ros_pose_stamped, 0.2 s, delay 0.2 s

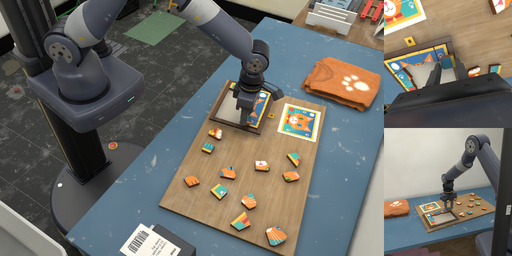R 504 272 63, 1 0 -100, 35 -94 0, 36. Base. Camera 844 -360 798, -44 49 -75, 75 67 0
pose: {position: {x: 0.5045, y: 0.2723, z: 0.0631}, orientation: {x: -0.984, y: -0.178, z: -0.004, w: 0.000}}
gripper: {position: 0.0358}
base: {forward: 0.0000, left: 0.0000, turn_left: 0.000}

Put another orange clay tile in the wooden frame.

pose: {position: {x: 0.4827, y: 0.2789, z: 0.0563}, orientation: {x: -0.987, y: -0.160, z: -0.002, w: 0.000}}
gripper: {position: 0.0323}
base: {forward: -0.0002, left: 0.0000, turn_left: 0.000}
